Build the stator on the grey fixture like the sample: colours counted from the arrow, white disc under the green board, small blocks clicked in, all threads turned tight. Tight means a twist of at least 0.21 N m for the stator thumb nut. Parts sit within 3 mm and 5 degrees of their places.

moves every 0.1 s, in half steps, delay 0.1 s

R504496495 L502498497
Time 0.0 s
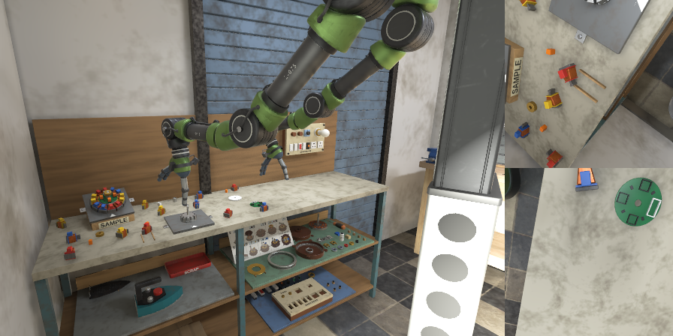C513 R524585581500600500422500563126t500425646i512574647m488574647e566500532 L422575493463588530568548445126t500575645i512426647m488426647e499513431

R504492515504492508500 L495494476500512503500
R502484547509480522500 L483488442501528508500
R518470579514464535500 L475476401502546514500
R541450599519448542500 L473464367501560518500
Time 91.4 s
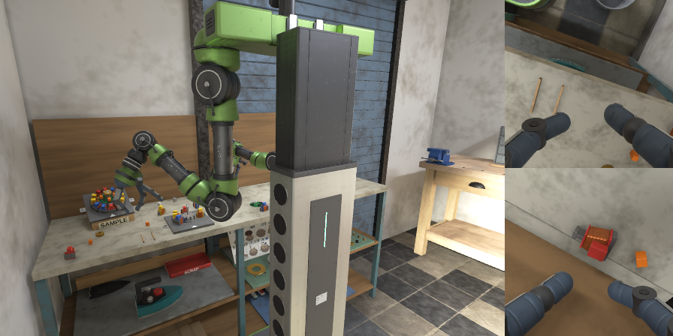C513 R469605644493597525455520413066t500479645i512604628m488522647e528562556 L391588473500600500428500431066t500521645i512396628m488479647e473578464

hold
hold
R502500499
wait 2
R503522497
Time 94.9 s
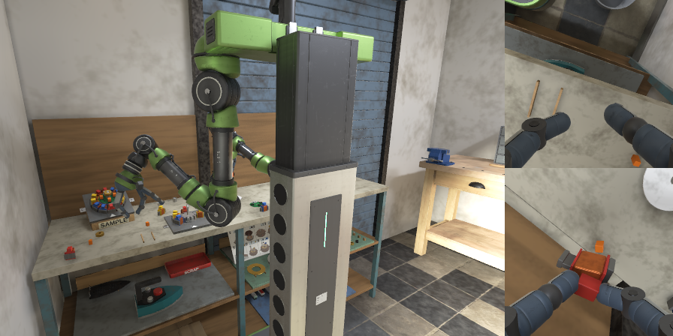C513 R465591628489596524476521405056t500484646i512604628m488512644e531572548 L391590473500600500428500431066t500521645i512396628m488479647e472583465

R454498339502442499500
R454500339502440499500
R454500339502438499500 L502498501
R454500339502436499500
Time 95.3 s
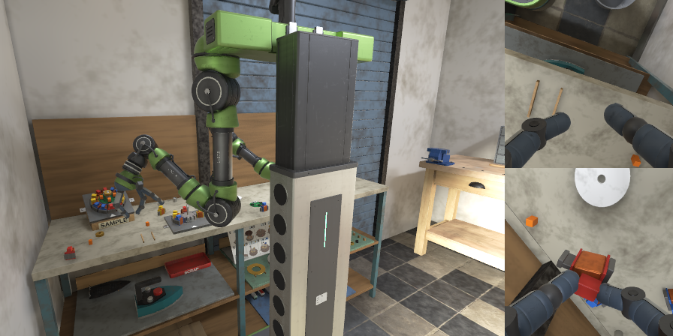C513 R457590602483596522508523403056t500484646i512604628m488512644e537577536 L391590473500600500428500431066t500521645i512396628m488479647e472583465

R452500339502436499500
R452500339502436501500
R452498339504438501500
R454498339503440503500
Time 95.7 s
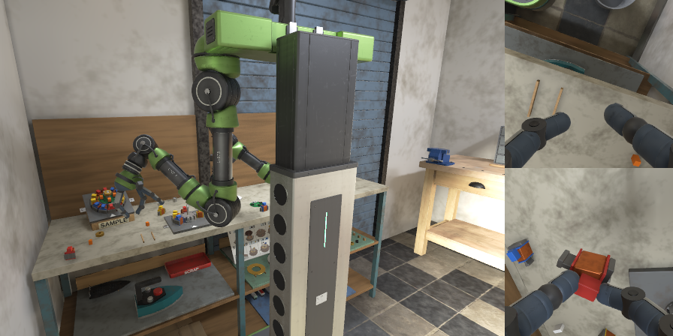C513 R449590576477596517542525413056t500484646i512604628m488512644e542580528 L391590473500600500428500431066t500521645i512396628m488479647e472583465

R454500339501444502500
R454500339501448502500
R452502341501452502500
R455518346502458501500
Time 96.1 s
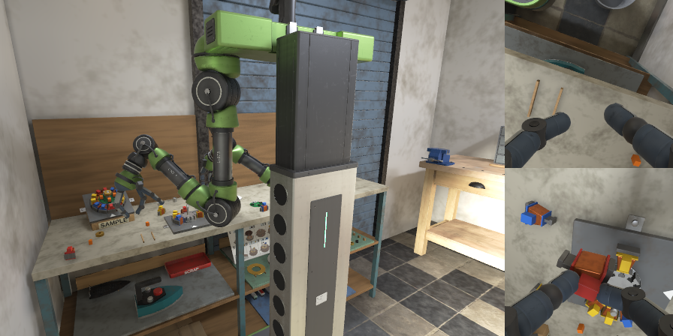C513 R440590549472595510567527431056t500484646i512604628m488512644e545581523 L391590473500600500428500431066t500521645i512396628m488479647e472583465

R459538359500464500500
R471560398499476502500
R486572440498486501500
R497558474
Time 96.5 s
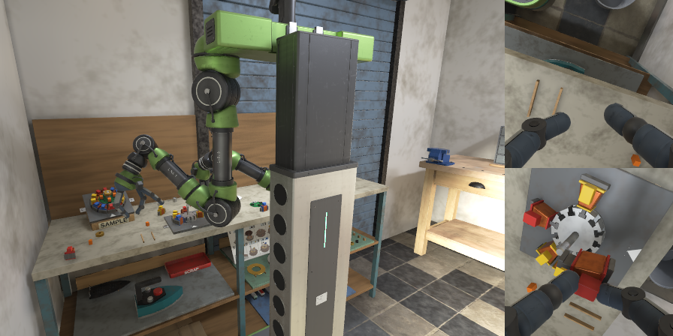C513 R433595526470595505580528447056t500484646i512604628m488512644e543580519 L391590473500600500428500431066t500521645i512396628m488479647e472583465

hold
hold
hold
hold
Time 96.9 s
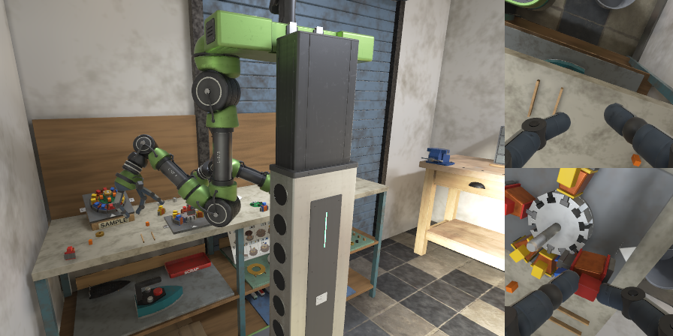C513 R432603523470595504582528449056t500485646i512604628m488512644e545581518 L391590473500600500428500431066t500521645i512396628m488479647e472583465

hold
R506510500497506497500
R508520500493510496500
R508528500493508496500
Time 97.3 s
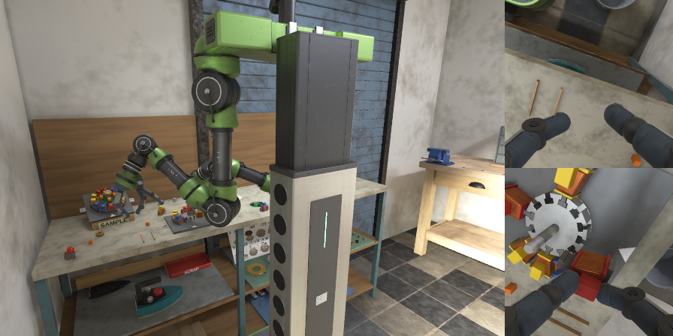C513 R433604523471596503581526448056t500485646i512604628m488512644e545581518 L391590473500600500428500431066t500521645i512396628m488479647e472583465

R506528502495504496500
R504526501
R504520499
R504516499
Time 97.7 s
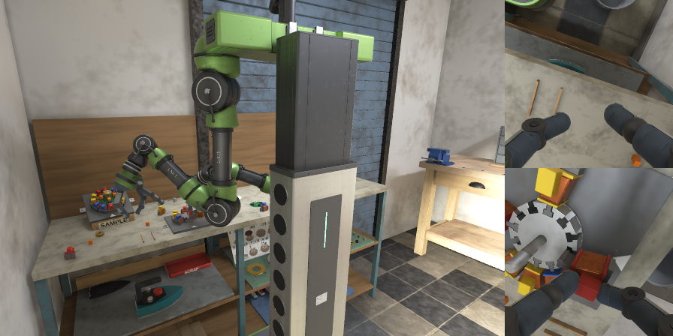C513 R433608523473596501580523445056t500484646i512604628m488512644e546581519 L391590473500600500428500431066t500521645i512396628m488479647e472583465

R502514499
hold
R502504499
hold
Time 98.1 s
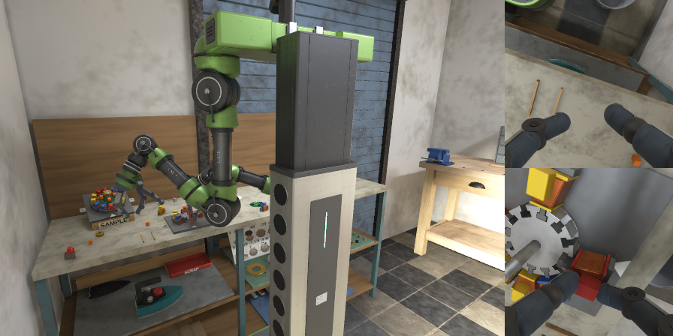C513 R433611523473596501580523445056t500484646i512604628m488512644e546581519 L391590473500600500428500431066t500521645i512396628m488479647e472583465

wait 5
R502496499
hold
hold
R502502499
R502508499498502501500
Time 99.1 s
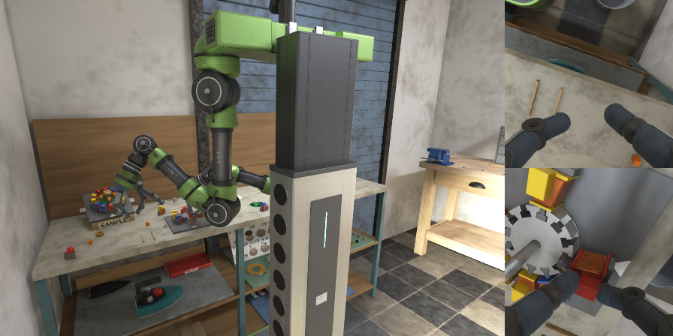C513 R433611523473596501580523445056t500484646i512604628m488512644e546581519 L391590473500600500428500431066t500521645i512396628m488479647e472583465

R502514499
R504518499
hold
hold
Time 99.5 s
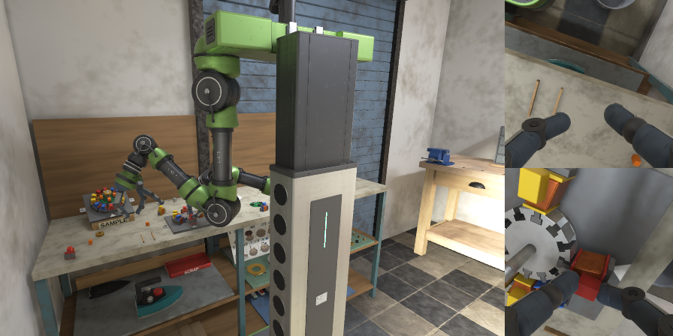C513 R433613523472596500579523444056t500484646i512604628m488512644e547581519 L391590473500600500428500431066t500521645i512396628m488479647e472583465

R502502499
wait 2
Rt500492500m500506500
Rt500492499m500505499
Rt500494498m500505499
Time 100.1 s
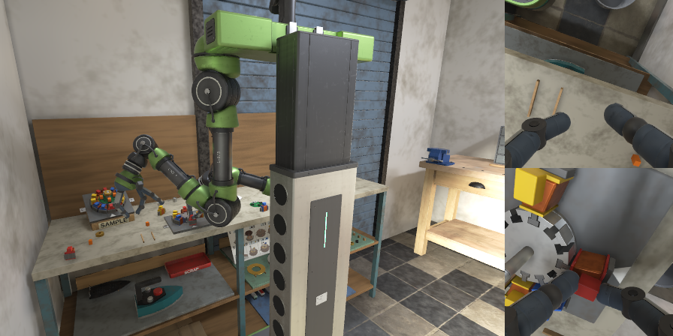C513 R433614523472596500579523444057t500484646i512604628m488512644e547581519 L391590473500600500428500431066t500521645i512396628m488479647e472583465

Rt500494499m500506500
Rt500499500m500507502
Rt500501501m500504503
hold
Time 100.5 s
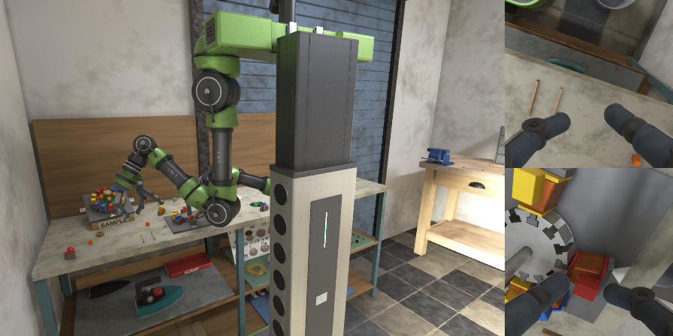C513 R433614523472596500579523444068t500476645i512604628m488519644e547581519 L391590473500600500428500431066t500521645i512396628m488479647e472583465

Rt500503500
Rm500500501
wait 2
R502496499 L502496499
R502486499e500488500 L502486499e500488500
R502472499e500474500 L502472499e500474500
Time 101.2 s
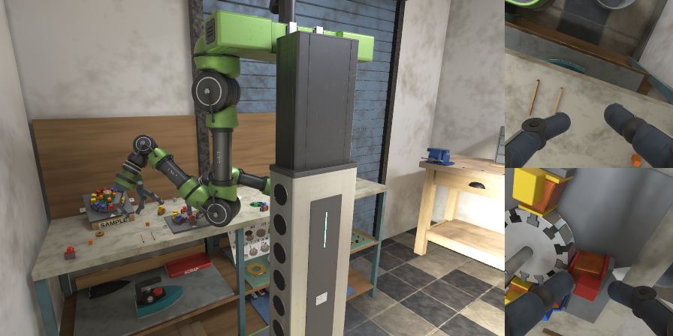C513 R433614523472596500579523444066t500479646i512604628m488522647e547581519 L391590473500600500428500431066t500521645i512396628m488479647e472583465

R502456499e500458500 L502456499e500458500
R504442499e500450500 L504442499e496450501
R504436499e498446499 L504434499e493446502
R502436499e498446499 L502434501e493446502
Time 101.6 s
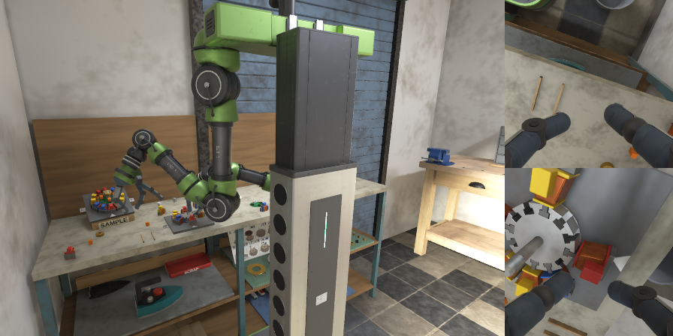C513 R433608523472596500579523444066t500479646i512604628m488522647e547576519 L391584473500600500428500431066t500521645i512396628m488479647e471578465

R502440501e498446499 L502438501e496446501
R502442501e498446499 L502442499e498446501
R502446501e500446500 L504448499e502446499
R502446499e500446500 L504448499e502446499
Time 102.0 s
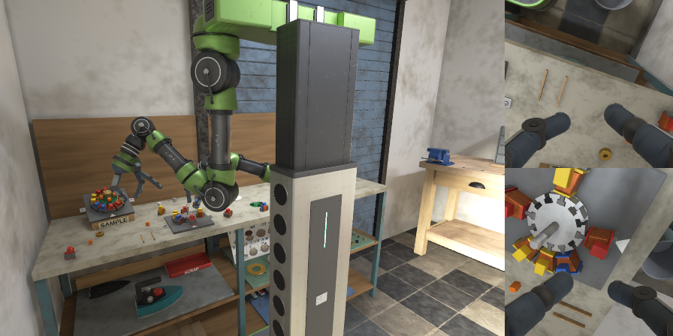C513 R433598523472596500580523444066t500479646i512604628m488522647e547567519 L391574473500600500428500431066t500521645i512396628m488479647e470569465

R504446499e500446500 L504448499e502446499
R504444499e500446500 L502444499e500446500
R502446499e500446500 L502446499e500446500
R502446499e500446500 L502444499e500446500
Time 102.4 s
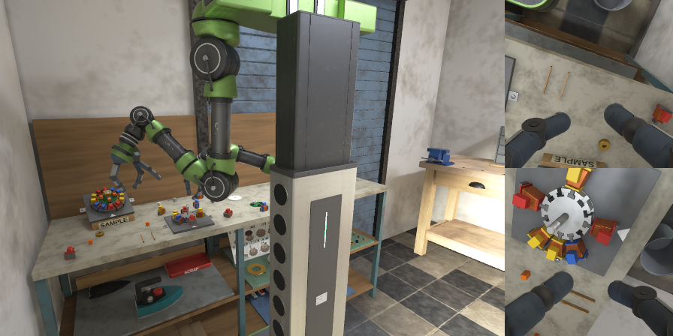C513 R433589523472596500579523444066t500479646i512604628m488522647e547558519 L391565473500600500428500431066t500521645i512396628m488479647e471560465

R502444499e500446500 L504444499e500446500
R502446499e500446500 L504446499e502446501
R504454499e502446501 L504454499e507446498
R504470499e504458501 L504468499e509456496
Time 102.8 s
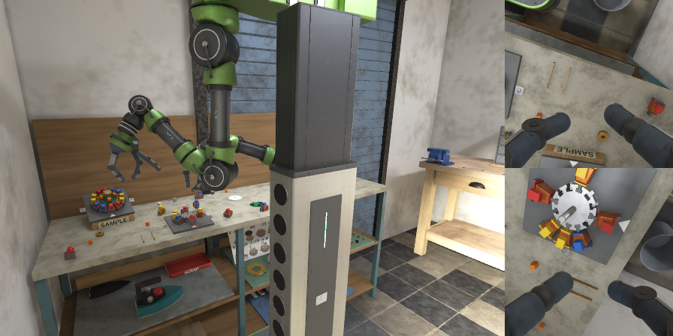C513 R433580523472596500579523444066t500479646i512604628m488522647e547549519 L391556473500600500428500431066t500521645i512396628m488479647e471551465

hold
R502494501
hold
hold
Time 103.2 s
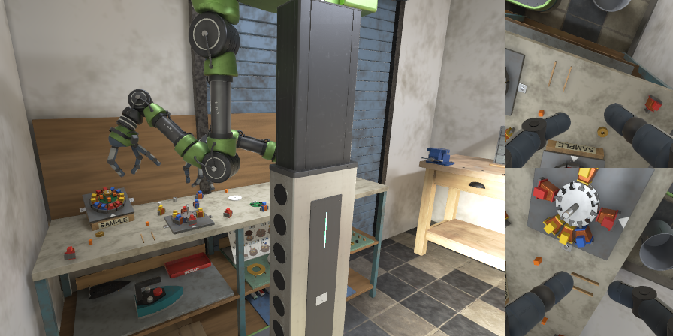C513 R433577523472596500579523444066t500479646i512604628m488522647e547544519 L391553473500600500428500431066t500521645i512396628m488479647e472546465

hold
hold
R531512515503516497500
R559528533502536492500
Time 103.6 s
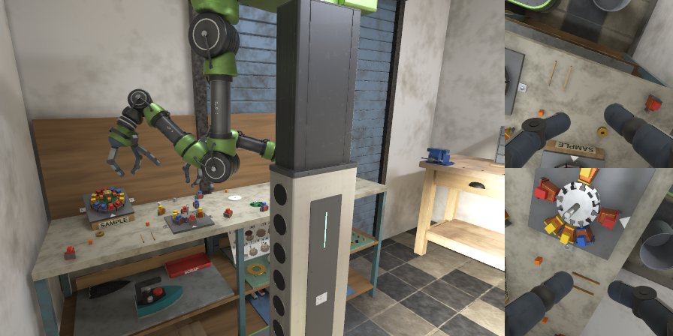C513 R433577523472596500579523444066t500479646i512604628m488522647e547544519 L391553473500600500428500431066t500521645i512396628m488479647e472546465

R589546552502564486500
R604556565501588482500
R611560571500604477500
R612564574499612475500
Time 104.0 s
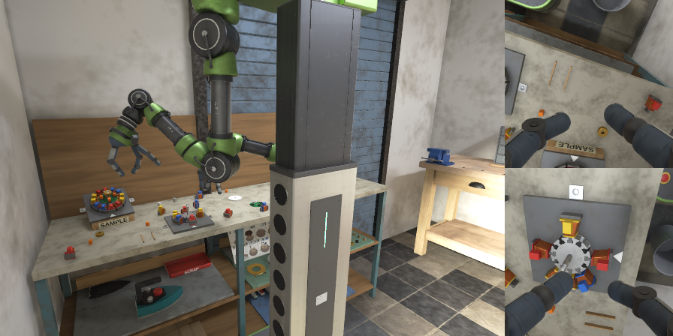C513 R447584532482598509556517419066t500479646i512604628m488522647e552545519 L391552473500600500428500431066t500521645i512396628m488479647e472546465

R608572572496608476500
R601582568494598477500
R577588551494572484500
R549586531496546491500
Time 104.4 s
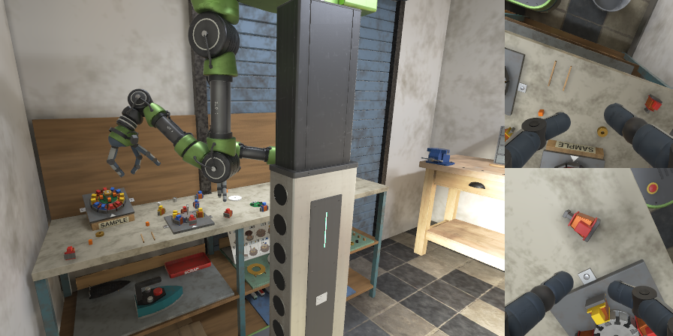C513 R464597543501599511503511401066t500479646i512604628m488522647e551544520 L391553473500600500428500431066t500521645i512396628m488479647e472546465

R525560513
R512532503 L502498499
hold
hold
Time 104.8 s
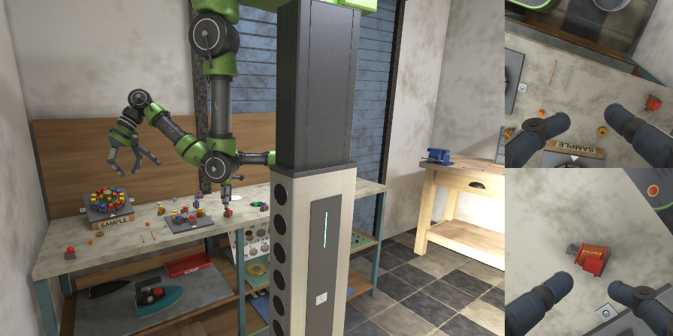C513 R469606546506599509489510401066t500479646i512604628m488522647e550544521 L391552473500600500428500431066t500521645i512396628m488479647e472546465

hold
hold
R502520501
R504542501
R506554502
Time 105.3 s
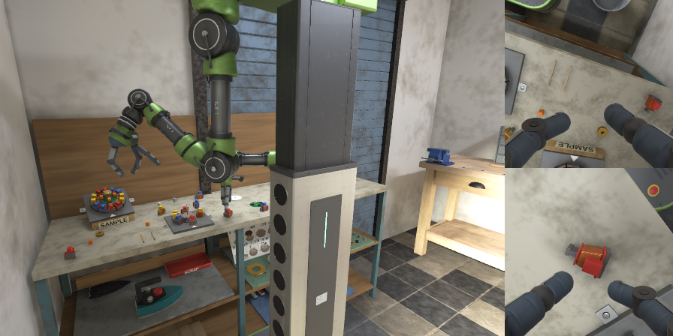C513 R468608546506599509489510401066t500479646i512604628m488522647e549544521 L391553473500600500428500431066t500521645i512396628m488479647e472546465

R506552502
R504534501
hold
R502506499
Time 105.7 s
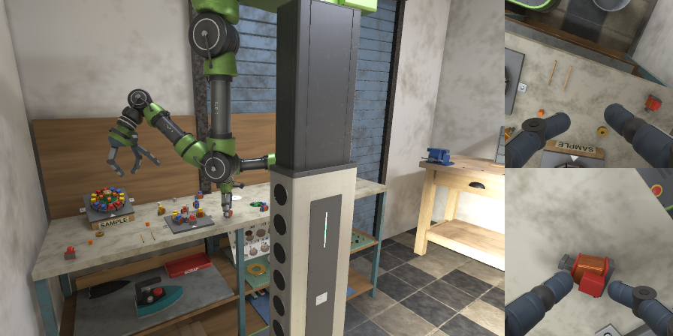C513 R469616547506599509489510401066t500479646i512604628m488522647e548544521 L391552473500600500428500431066t500521645i512396628m488479647e472546465

hold
hold
hold
Rt500505500m500491499
Rm500488496
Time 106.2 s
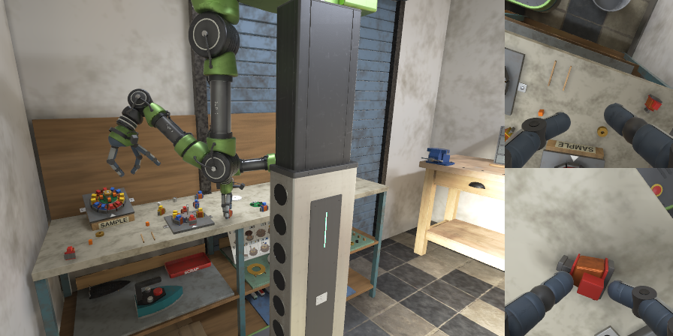C513 R469616546506599509489510401066t500479646i512604628m488521647e548544521 L391552473500600500428500431066t500521645i512396628m488479647e472546465

Rm500488496
Rt500503500m500488496
Rt500505499m500489495
Rt500508498m500489495
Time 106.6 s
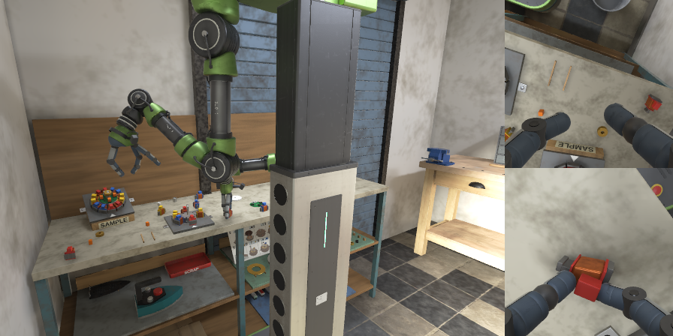C513 R469616546506599509489510401060t500481647i512604628m488512644e548544521 L391552473500600500428500431066t500521645i512396628m488479647e472546465

Rt500512496m500489495
Rt500515494m500489495
Rt500517494
hold
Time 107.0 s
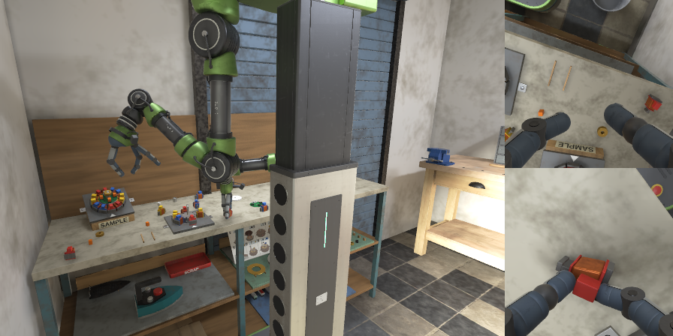C513 R469616546506599509489510401059t500481646i512604628m488512644e548544521 L391553473500600500428500431066t500521645i512396628m488479647e472546465

hold
R502464499
R502426499
R502386501
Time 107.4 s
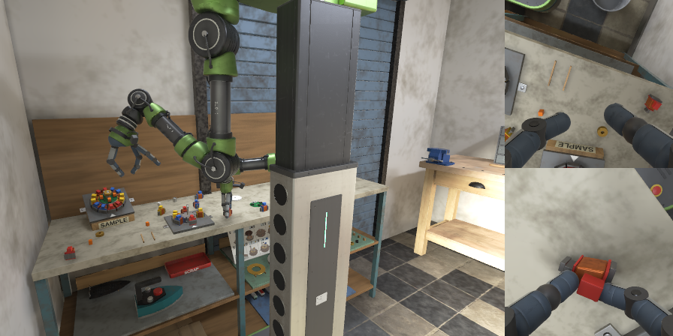C513 R469614546506599509489510401058t500483646i512604628m488514644e548544521 L391552473500600500428500431066t500521645i512396628m488479647e472546465

R502368501
R502372501
R504390499
R504428499
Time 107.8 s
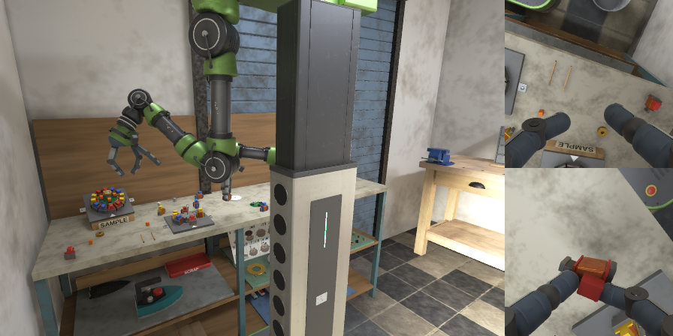C513 R469594547505599509489510401058t500484646i512604628m488514644e550544521 L391552473500600500428500431066t500521645i512396628m488479647e472546465

hold
R502486499
hold
hold
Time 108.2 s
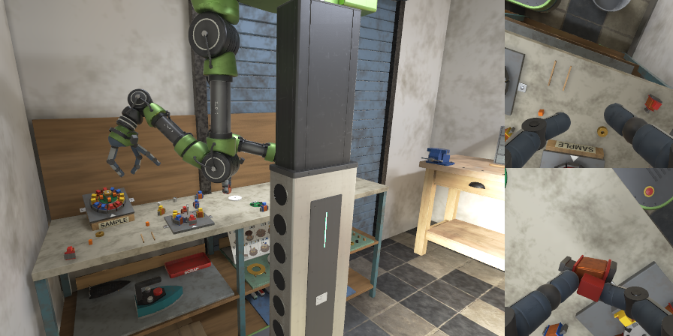C513 R469587547505599509489510401058t500484646i512604628m488514644e550544521 L391553473500600500428500431066t500521645i512396628m488479647e472546465

hold
B500496500
B498484500
B496469500
B495456499
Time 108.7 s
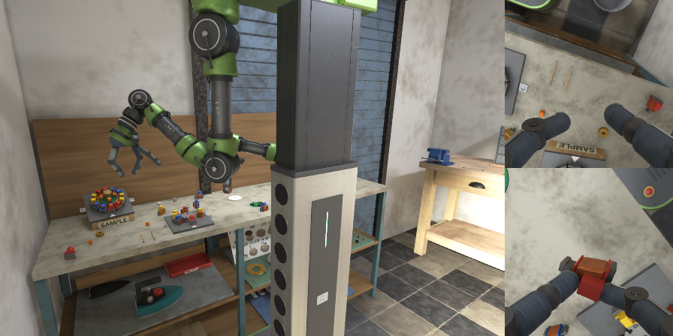C513 R470587547506599510489510401058t500484646i512604628m488514644e552544522 L392553474501600500428500431066t500521645i512396628m488479647e474546466

B494448499
B493447499
B494453499
B496464499
